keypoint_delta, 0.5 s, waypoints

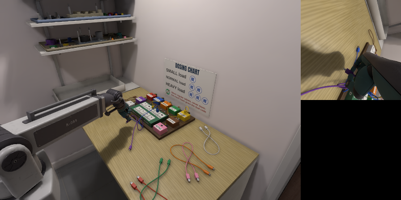R -143 616 835, 55 83 -9, -38 35 86, 0, tips 17 39 104, 19 59 103, 7 33 70, -8 29 64, -17 31 56. Base. Camera 693, -1 49 87, 100 3 0

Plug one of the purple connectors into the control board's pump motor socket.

R498503540532467483543466486t505527473i506476480m500500500r500500498l500499500
